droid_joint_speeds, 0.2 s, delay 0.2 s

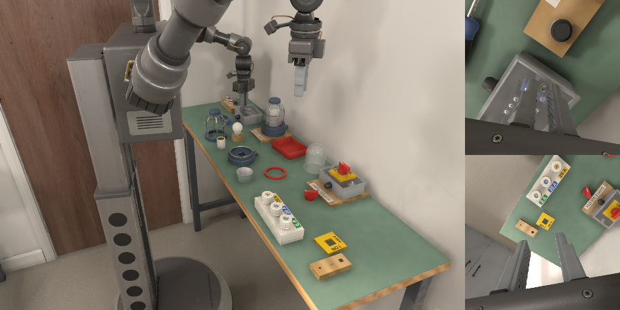R joints 154 38 -128 116 -77 45 5, 421 -310 1299, 0 0 -100, 48 88 0, 32. L joints 83 71 -103 88 -70 -1 52, 435 571 914, 0 0 -100, 82 57 0, 14. Torso joints 817. Base. Camera 151 -1085 1585, 11 86 -50, 99 -14 -2

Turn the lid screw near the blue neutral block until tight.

[0.07, -0.06, -0.01, -0.11, -0.07, 0.11, -0.11, 0.71, 0.37, 0.04, -0.36, 0.07, 0.02, 0.12, 2.15, 0.87, -0.045, 0.000, 0.000, 0.00]
